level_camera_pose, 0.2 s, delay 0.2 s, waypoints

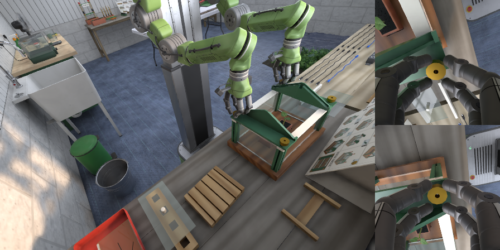R 120 453 528, -1 100 0, -45 0 89, 13, tips 19 -14 147, 18 14 147, -18 14 146, -18 -15 147. L 362 456 708, 0 100 0, -24 0 97, 14, tips 18 15 146, 18 -15 146, -18 -15 147, -18 14 147. Base. Camera 661, -11 68 73, 99 17 0
R530613382499600500455500589013t500500500i500500500m500500500r500500500 L590614427500600500476500597014t500500500i500500500m500500500r500500500 B500500500

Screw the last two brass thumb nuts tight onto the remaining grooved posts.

R530613382500600500402500519013 L591614427500600500409500541014i500499500 B500501500
